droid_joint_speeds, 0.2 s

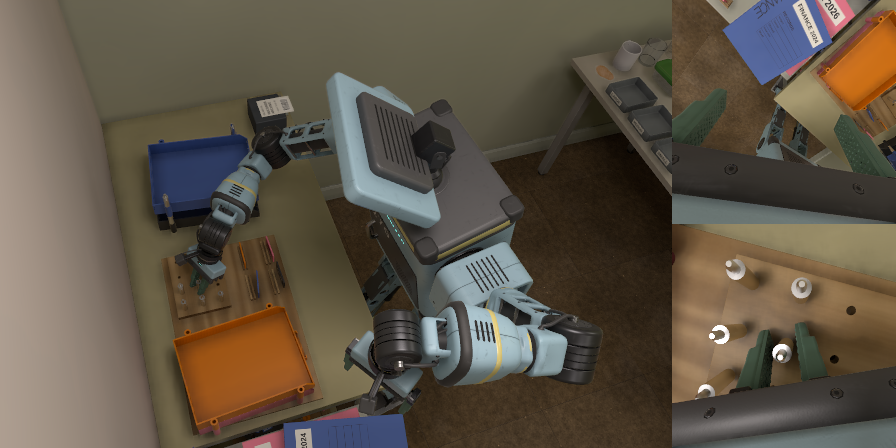R joints 61 39 -64 89 48 -64 25, 555 -215 41, 38 15 -91, 36 -93 0, 24. L joints 9 136 28 95 139 -100 50, 358 371 569, 1 -1 -100, 45 -89 1, 110. Torso joints 489. Base. Camera 649 627 1611, -29 -47 -83, -91 42 8

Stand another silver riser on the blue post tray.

[0.00, 0.00, 0.00, 0.00, 0.00, 0.00, 0.00, 1.00, 0.00, 0.00, 0.00, 0.00, 0.00, 0.00, 0.00, 0.00, 0.000, 0.000, 0.000, 0.00]
